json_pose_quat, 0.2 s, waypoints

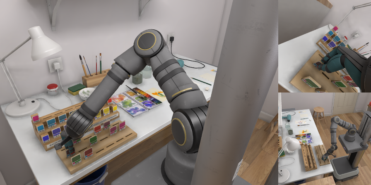R 464 177 58, 0 0 -100, 100 -1 0, 1, tips 13 31 105, 18 44 106, 3 44 106. Base. Camera -129 366 634, 64 -59 -49, -67 -75 2
{"arm": {"position": [0.464, 0.177, 0.058], "rotation": [0.001, -0.710, -0.704, -0.002], "gripper": 0.001, "thumb": [0.013, 0.031, 0.105], "index": [0.018, 0.044, 0.106], "middle": [0.003, 0.044, 0.106]}, "base": [0.000, 0.000, 0.000]}

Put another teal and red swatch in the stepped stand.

{"arm": {"position": [0.465, 0.177, 0.072], "gripper": 0.000, "thumb": [0.014, 0.042, 0.100], "index": [0.017, 0.037, 0.103], "middle": [0.003, 0.043, 0.104]}, "base": [0.000, 0.000, -0.001]}
